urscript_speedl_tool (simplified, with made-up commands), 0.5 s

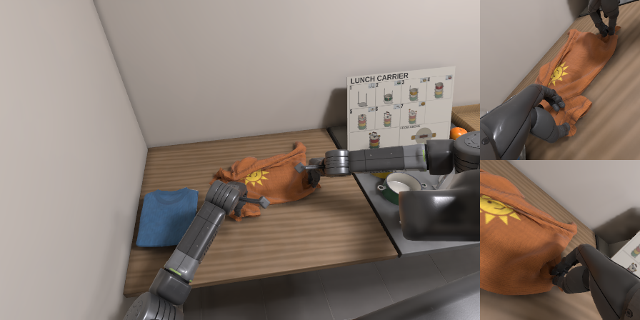R 229 747 649, 0 100 0, -6 0 100, 0, tips 15 38 125, 24 51 126, 7 52 126, -10 43 56, -22 42 51. L -32 734 538, 0 100 4, -18 4 -98, 31, tips 15 -25 124, 24 -71 125, 7 -72 125, -10 -40 66, -21 -39 59. Base. Camera 764, -3 69 72, 100 4 0

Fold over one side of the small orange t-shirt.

right: speedl(in_tool([0.000, 0.000, 0.000, 0.00, 0.00, 0.00]), a=5)
right: rq_move(255)
right: set_thumb([0.000, 0.000, 0.000])
right: set_index([0.000, 0.000, 0.000])
right: set_middle([0.000, 0.000, 0.000])
right: set_ring([0.000, 0.000, 0.000])
right: set_little([0.000, 0.000, 0.000])
left: speedl(in_tool([-0.003, 0.002, 0.018, 0.02, 0.00, -0.08]), a=5)
left: rq_move(171)
left: set_thumb([0.000, 0.009, 0.001])
left: set_index([0.001, -0.003, 0.000])
left: set_middle([0.000, 0.000, 0.000])
left: set_ring([0.000, 0.000, 0.000])
left: set_little([0.000, 0.000, 0.000])
set_base([0.000, 0.000, 0.000])
